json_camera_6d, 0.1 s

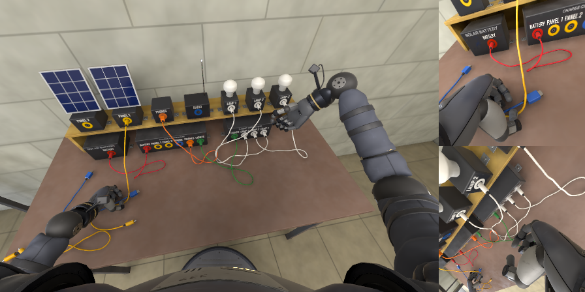R 182 -93 605, -95 29 10, 20 35 91, 7, tips 18 31 106, 18 63 108, 6 44 74, -10 41 66, -21 39 59. L -380 212 665, 33 42 84, 47 70 -54, 7, tips 18 -31 106, 18 -63 108, 7 -44 74, -10 -41 66, -22 -40 58. Base. Head 0 53. Camera 656, 0 -61 -80
{"right": {"position": [0.182, -0.093, 0.605], "rotation": [-0.234, -0.890, 0.391, 0.203, 0.349, 0.915], "gripper": 0.007, "thumb": [0.018, 0.031, 0.106], "index": [0.018, 0.063, 0.108], "middle": [0.006, 0.044, 0.074], "ring": [-0.010, 0.041, 0.066], "little": [-0.021, 0.039, 0.059]}, "left": {"position": [-0.380, 0.212, 0.665], "rotation": [0.817, -0.576, -0.030, 0.473, 0.699, -0.537], "gripper": 0.007, "thumb": [0.018, -0.031, 0.106], "index": [0.018, -0.063, 0.108], "middle": [0.007, -0.044, 0.074], "ring": [-0.010, -0.041, 0.066], "little": [-0.022, -0.040, 0.058]}, "base": [0.000, 0.000, 0.000], "head": [0.000, 0.920]}

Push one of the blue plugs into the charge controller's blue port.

{"right": {"position": [0.182, -0.093, 0.605], "rotation": [-0.234, -0.890, 0.391, 0.203, 0.349, 0.915], "gripper": 0.007, "thumb": [0.018, 0.031, 0.106], "index": [0.018, 0.063, 0.108], "middle": [0.006, 0.044, 0.075], "ring": [-0.010, 0.041, 0.066], "little": [-0.021, 0.039, 0.059]}, "left": {"position": [-0.380, 0.208, 0.659], "rotation": [0.817, -0.576, -0.030, 0.472, 0.699, -0.537], "gripper": 0.015, "thumb": [0.017, -0.024, 0.107], "index": [0.018, -0.066, 0.108], "middle": [0.007, -0.043, 0.074], "ring": [-0.010, -0.041, 0.065], "little": [-0.021, -0.040, 0.059]}, "base": [0.000, 0.000, 0.000], "head": [0.000, 0.920]}
